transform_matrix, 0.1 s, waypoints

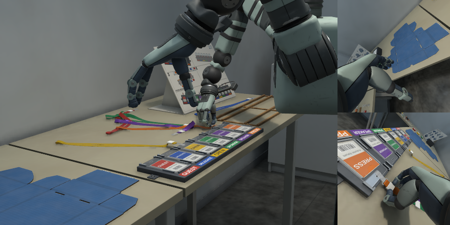R 332 -323 5, -18 7 -98, 37 93 0, 7, tips 15 24 91, 15 51 92, 6 37 56, -8 34 50. L 327 456 271, 0 0 -100, -100 0 0, 81, tips 13 10 103, 18 -89 104, 3 -90 105, -11 -90 102. Base. Camera 173 1155 427, 20 -95 -24, -98 -20 -2
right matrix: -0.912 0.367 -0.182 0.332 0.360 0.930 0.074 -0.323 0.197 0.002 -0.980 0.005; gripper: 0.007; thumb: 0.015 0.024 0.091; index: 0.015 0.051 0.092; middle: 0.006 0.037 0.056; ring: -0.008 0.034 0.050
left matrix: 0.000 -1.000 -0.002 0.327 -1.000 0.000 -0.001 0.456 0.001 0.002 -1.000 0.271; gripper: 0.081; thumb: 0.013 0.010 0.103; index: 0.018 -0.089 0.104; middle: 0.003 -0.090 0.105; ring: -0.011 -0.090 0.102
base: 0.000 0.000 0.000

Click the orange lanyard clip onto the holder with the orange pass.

right matrix: -0.912 0.367 -0.183 0.332 0.360 0.930 0.075 -0.323 0.197 0.002 -0.980 0.010; gripper: 0.000; thumb: 0.015 0.030 0.088; index: 0.016 0.045 0.088; middle: 0.006 0.037 0.054; ring: -0.008 0.034 0.049
left matrix: 0.000 -1.000 -0.001 0.327 -1.000 0.000 -0.001 0.456 0.001 0.001 -1.000 0.271
